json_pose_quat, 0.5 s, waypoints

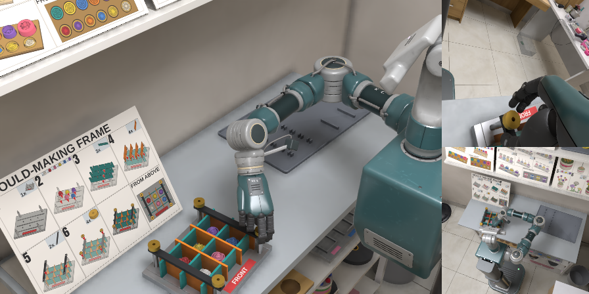R 320 131 95, 0 1 -100, -78 62 0, 39, tips 15 20 124, 24 74 125, 7 74 125, -10 40 66, -21 39 59. Base. Camera -220 868 1034, 53 -59 -61, -75 -66 -1
{"arm": {"position": [0.320, 0.131, 0.095], "rotation": [0.001, -0.435, 0.901, 0.002], "gripper": 0.039, "thumb": [0.015, 0.020, 0.124], "index": [0.024, 0.074, 0.125], "middle": [0.007, 0.074, 0.125], "ring": [-0.010, 0.040, 0.066], "little": [-0.021, 0.039, 0.059]}, "base": [0.000, 0.000, 0.000]}

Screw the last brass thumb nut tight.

{"arm": {"position": [0.320, 0.133, 0.095], "rotation": [0.000, -0.786, 0.619, 0.003], "gripper": 0.027, "thumb": [0.016, 0.027, 0.123], "index": [0.024, 0.071, 0.125], "middle": [0.007, 0.071, 0.124], "ring": [-0.010, 0.040, 0.065]}}
